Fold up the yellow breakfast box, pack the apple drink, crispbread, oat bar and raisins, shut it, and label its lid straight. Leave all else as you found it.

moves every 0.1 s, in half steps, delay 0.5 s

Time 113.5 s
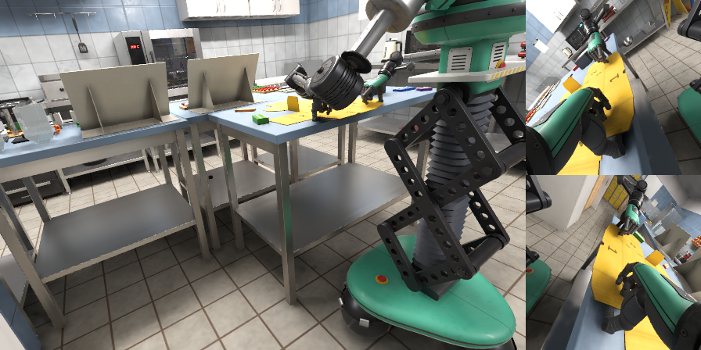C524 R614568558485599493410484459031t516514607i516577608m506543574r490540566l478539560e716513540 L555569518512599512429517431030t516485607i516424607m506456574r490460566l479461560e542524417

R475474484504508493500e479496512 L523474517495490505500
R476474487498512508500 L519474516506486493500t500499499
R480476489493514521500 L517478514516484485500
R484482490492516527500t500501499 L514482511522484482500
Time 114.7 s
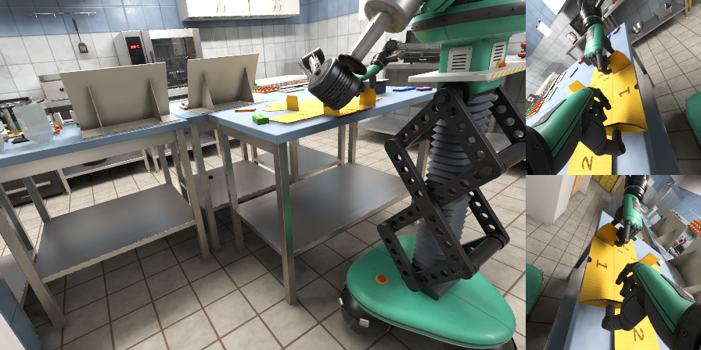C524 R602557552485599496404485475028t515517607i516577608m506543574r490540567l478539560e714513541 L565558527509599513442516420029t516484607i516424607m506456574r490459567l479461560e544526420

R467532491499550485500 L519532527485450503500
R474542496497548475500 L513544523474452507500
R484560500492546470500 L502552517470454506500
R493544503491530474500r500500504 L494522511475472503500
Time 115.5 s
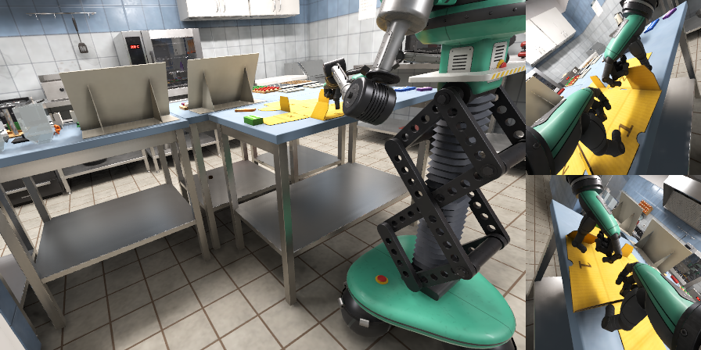C524 R592559549477597506406476523028t516518606i516577608m506544574r490541560l478539560e707529527 L572564535503597522488523403027t516482606i516424607m506456574r490460566l479461560e567538420

R544448569498446491500 L422450483493556503500
R553470585497454493500 L402472480494548501500
R559490595498466498500 L392492478496534499500
R562504598500476500500 L389506476498524500500
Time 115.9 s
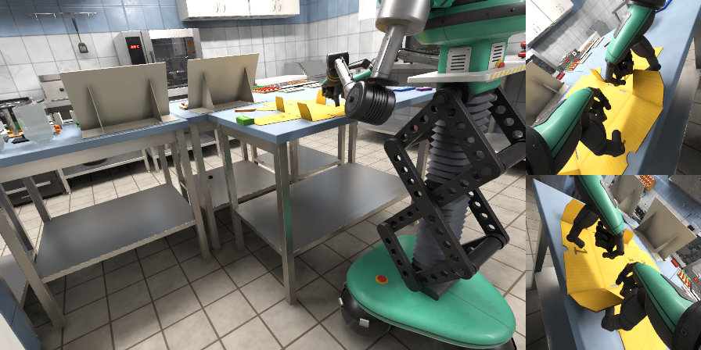C524 R593555552486599503403486522027t517518606i516577608m506544574r490541566l479539560e705525534 L568555535502599515486515402028t516483606i516424607m506456574r490460566l479461560e559536426

R564508598500480500500 L389512476500520500500
R565510596500482500500 L389512476500518500500
R562512598500482498500 L386512477500518500500
R561520595500482498500 L390520478500518500500
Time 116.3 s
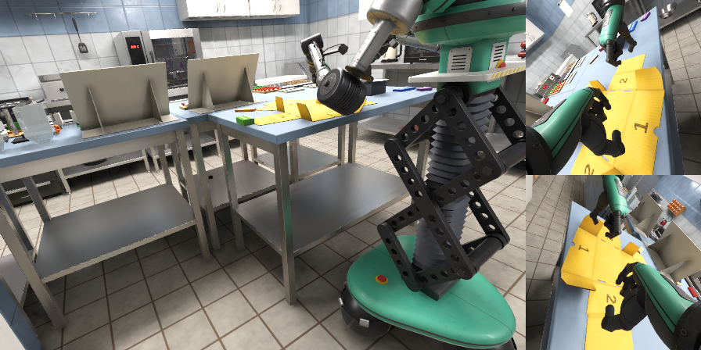C524 R602546565490599499401490489028t517518606i516577608m506544574r490540566l479539560e708515543 L552546532505599509454510412028t516483606i516424607m506456574r490460566l479461560e545528430

R558530589500480498500 L396532477500520500500
R550556568500480500500 L418558480500520500500
R536584543500482500500 L449584483500518502500
R520594519500486498500 L478594489500514502500
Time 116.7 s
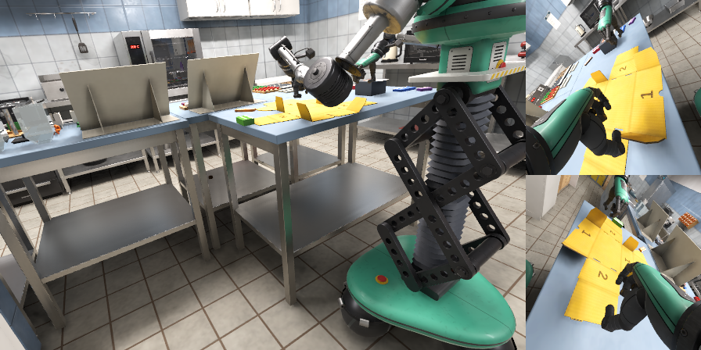C524 R615548585490599497404489476028t517518606i516577608m506544574r490540566l479539560e708511546 L530548527506599508443510419028t516483606i516424607m506456574r490460566l479461560e538522431

R509580506 L493580494
R504550501 L498550500
L500522500
R502506498
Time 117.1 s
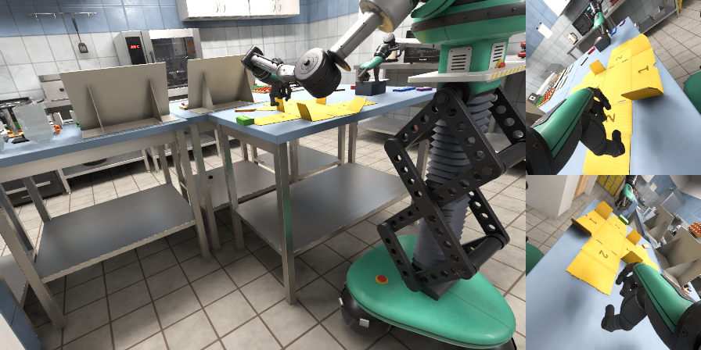C524 R625556601490599496408489463028t517518606i516577608m506544574r490540566l479539560e701511550 L511557522508599508432511427028t516483606i516424607m506456574r490460566l479461560e535518437

R500506500
Lt501501500
R500502500t500499501 L502504500
R500486500t500498501 L502488498
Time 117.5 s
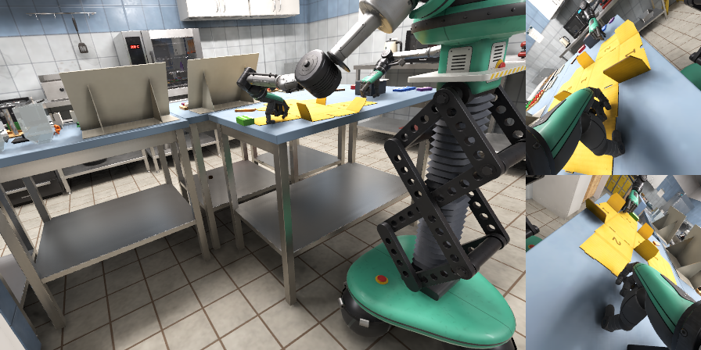C524 R627569602491599495409490459027t517518606i516577608m506544574r490540566l479539560e697513549 L509570521508599507429510430027t516482606i516424607m506456574r490460566l479461560e536519439

R497470497500502502500 L496472501502498500500
R486472481500508502500t500499500 L464472515505490505500
R474488459500514500500t500501500 L432488530510484510500
R466502448500518500500 L413500540513478513500
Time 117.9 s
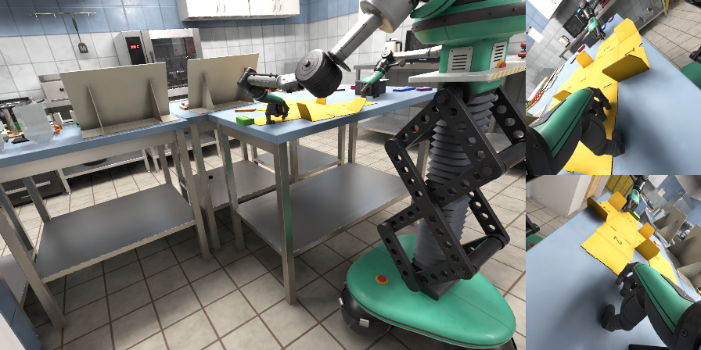C524 R627570602491600496409490459027t516518606i516577608m506544574r490540566l479539560e697513549 L509570521507600507429510430027t516482606i516424607m506456574r490460566l479461560e536520439

R464502449500520500500 L409504543513478515500
R464504449500520500500 L408504545513476517500
R466504451500520502500 L415506543513478517500
R478516469 L445516527
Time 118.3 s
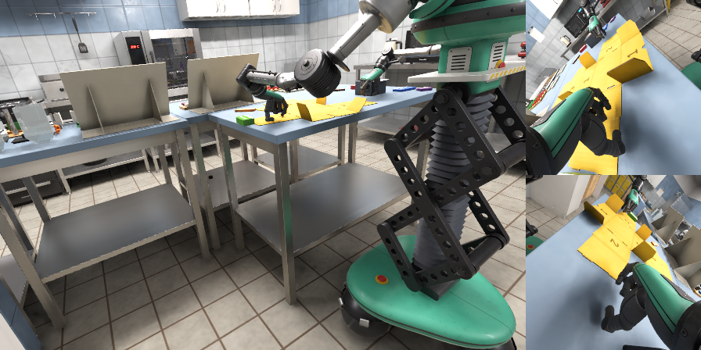C524 R626566600491599496408490462029t516516607i516577608m506544574r490540566l479539560e701513547 L505566523504599509432510428028t516483606i516424607m506456574r490460566l479461560e535518441

R493526486 L477526511505494505500
R500524498 L495524503
R500510500500500500500
hold
